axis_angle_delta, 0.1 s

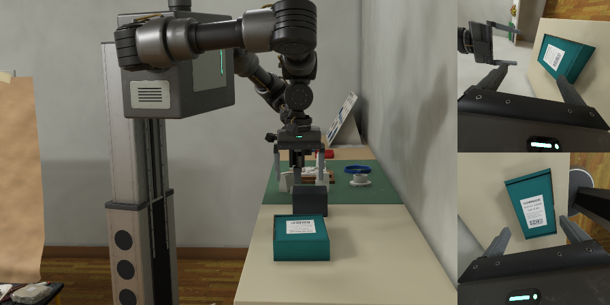R 393 -31 201, 0 0 -100, -95 -31 0, 100. L 338 138 194, 29 -89 -34, -11 33 -94, 100. Base. Camera 818 -1455 534, -40 90 -18, 92 39 -4

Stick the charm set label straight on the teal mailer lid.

done
